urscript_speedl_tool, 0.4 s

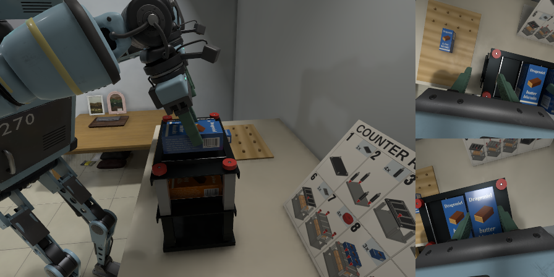R -29 204 401, 33 94 4, 11 1 -99, 55. L -51 179 618, 34 94 4, 10 1 -99, 58. Base. Camera 1307, -1 48 88, 100 2 0

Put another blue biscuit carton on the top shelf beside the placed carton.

speedl(in_tool([-0.007, 0.002, 0.018, -0.01, 0.01, -0.01]), a=5) # right
rq_move(134) # right
speedl(in_tool([0.000, 0.000, 0.000, 0.00, 0.00, 0.00]), a=5) # left
rq_move(121) # left
set_base([0.000, 0.000, 0.000])
